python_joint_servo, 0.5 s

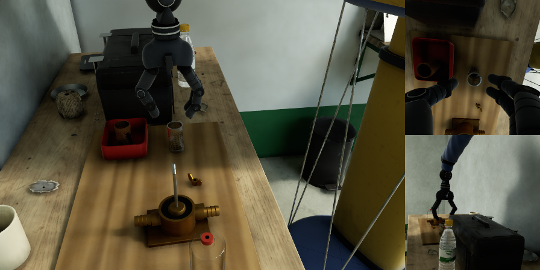R joints 96 35 -123 116 -62 -8 6, 632 -174 132, 0 0 -100, -95 33 0, 61, tips 0 -42 176, 15 41 178, -15 41 178. Torso joints 923. Camera 892 490 531, -38 -74 -56, -88 47 -1
arm.servo_j([1.678, 0.614, -2.141, 2.022, -1.078, -0.135, 0.109])
arm.gripper.move(0.061)
arm.move_thumb(0.000, -0.042, 0.176)
arm.move_index(0.015, 0.041, 0.178)
arm.move_middle(-0.015, 0.041, 0.178)
torso.move(0.923)

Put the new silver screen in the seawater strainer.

arm.servo_j([1.626, 0.594, -2.147, 1.984, -1.055, -0.168, 0.093])
